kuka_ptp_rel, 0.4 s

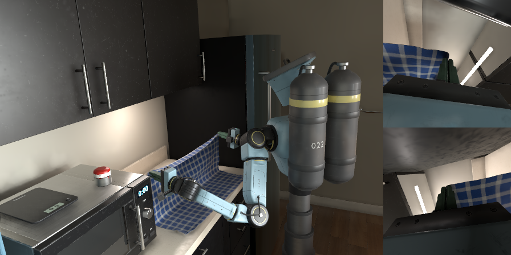R joints 53 -6 -77 96 -33 -62 -17, 471 217 1163, 86 50 10, 8 6 -99, 2. L joints -31 11 98 115 -80 49 42, 75 698 1156, 83 54 10, -9 -4 99, 2. Torso joints 353. Camera -1141 861 1678, 93 -27 -26, -30 -95 -7

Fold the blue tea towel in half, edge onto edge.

R: PTP_REL {A1 -3.27, A2 5.32, A3 -1.85, A4 8.19, A5 0.44, A6 -1.93, A7 -1.64}
R: GRIP(0.0)
L: PTP_REL {A1 -0.62, A2 -2.04, A3 -1.21, A4 -0.64, A5 -0.44, A6 0.90, A7 -1.43}
L: GRIP(0.0)
